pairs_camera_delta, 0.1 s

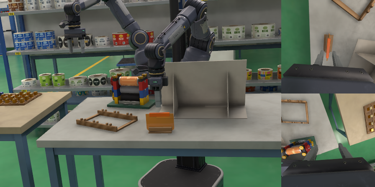R -343 -230 1923, 6 97 24, -88 -6 47, 70. L 77 41 1515, 8 96 26, 17 -27 95, 28. Base. Camera 565, -8 -96 -26

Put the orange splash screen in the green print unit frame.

R: position x=-5 y=-5 z=-1 rotation rx=+1.1 ry=+3.0 rz=+0.1 | L: position x=+0 y=+0 z=+0 rotation rx=+0.0 ry=-0.1 rz=+0.0 | base forward=+0 left=+0 turn_left=+0.0
